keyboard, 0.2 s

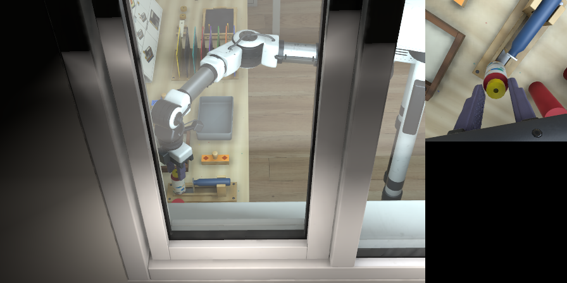R -181 1334 1140, 1 100 0, 72 -1 -70, 33. Base. Camera 1433, -4 73 68, 100 6 0

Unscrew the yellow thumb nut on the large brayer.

> w1 e23
